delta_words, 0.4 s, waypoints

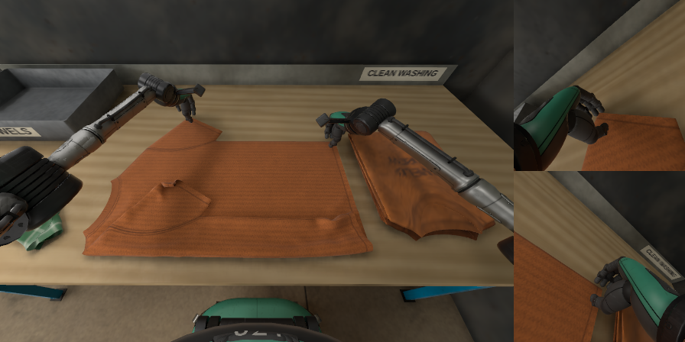R 240 451 480, 1 99 10, 0 -10 99, 23, tips 15 29 124, 21 66 125, 4 67 125, -13 68 121, -28 69 109. L -240 448 603, 2 99 12, 4 12 -99, 22, tips 15 -29 123, 21 -66 125, 4 -66 125, -13 -67 121, -28 -70 109. Base. Head 0 45. Camera 486, 0 79 61, 100 0 0

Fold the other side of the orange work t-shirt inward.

R down 6 away 2 tipnear 4 open 2t500498500i500501500m500500500r500500500l500500500 L left 14 down 6 away 4 tipnear 5 ccw 8 tipleft 1 open 2t499502500i500499501m500500500r500500500l500500500 B500500500
